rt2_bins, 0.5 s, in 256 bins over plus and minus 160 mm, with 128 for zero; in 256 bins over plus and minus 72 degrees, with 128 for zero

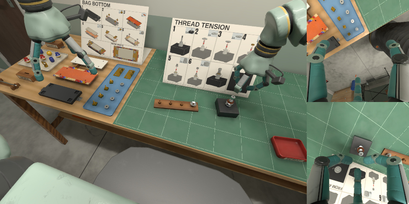R 576 -162 941, 0 0 -100, 0 100 0, 29, tips 0 -22 133, 19 11 133, -20 11 132. L 360 379 1070, 0 0 -100, 0 -100 0, 142, tips 0 82 147, 71 -41 147, -71 -41 147. Base. Camera 99 26 1332, 60 21 -77, 32 -95 0

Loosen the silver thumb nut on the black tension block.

0 124 134 101 128 128 128 222 128 130 127 125 127 127 131 126 126 128 128 128 128 128 128 0 128 128 128 128 128 128 128 128 128 128 128 128
